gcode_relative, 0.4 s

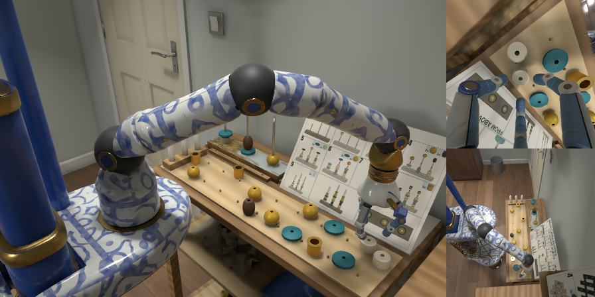R 473 -412 78, 0 1 -100, -42 91 1, 50, tips 0 -33 147, 29 16 147, -29 17 147. Base. Camera -252 -702 688, 58 66 -47, 74 -67 -4

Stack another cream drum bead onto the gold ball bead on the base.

G91 G1 X0.1 Y0.2 Z-21.3 A-0.4 B0.2 C0.0 S44.3
M100 (thumb) 0.0 3.3 0.3
M100 (index) -3.0 -2.1 -0.5
M100 (middle) 3.1 -1.8 -0.5
